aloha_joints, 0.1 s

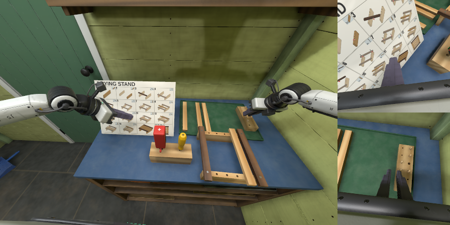R joints 91 57 -107 80 -101 48 31, 636 -400 901, 48 -1 -88, -2 -100 0, 16. L joints 82 73 -92 117 -100 43 5, 510 232 952, 48 -41 -77, -65 -76 0, 0. Torso joints 386. Base. Head 5 45. Camera 151 7 1357, 70 6 -71, 9 -100 0
[1.433, 1.274, -1.611, 2.037, -1.743, 0.750, 0.086, 0.00, 1.589, 0.988, -1.868, 1.389, -1.767, 0.844, 0.535, 0.13, 0.386, 0.000, 0.000, 0.000, 0.088, 0.784]

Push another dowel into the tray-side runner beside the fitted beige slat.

[1.433, 1.274, -1.611, 2.037, -1.742, 0.750, 0.085, 0.00, 1.530, 0.882, -1.827, 1.140, -1.653, 0.805, 0.358, 0.13, 0.386, 0.000, 0.000, 0.000, 0.089, 0.784]
